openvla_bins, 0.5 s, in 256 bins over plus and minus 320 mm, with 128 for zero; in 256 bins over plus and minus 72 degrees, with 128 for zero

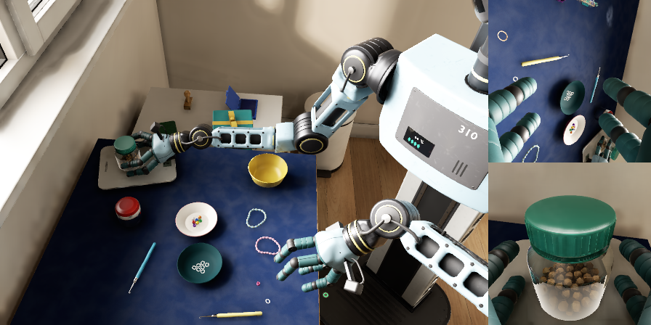R -331 -19 1225, -96 25 10, -12 -74 66, 86, tips 18 -51 131, 19 51 131, -19 51 131, -19 -51 131. L 97 211 813, -71 53 47, -70 -46 -55, 56, tips 19 36 130, 19 -36 131, -19 -36 131, -19 36 131. Camera 945, 1 -67 -74

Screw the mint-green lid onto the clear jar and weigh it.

147 117 119 128 131 125 198 128 128 128 128 128 128 128 128 128 128 128 128 128 128 128 128 128 128 128 128 128 128 128 128 128 128 128 128 128 128 128
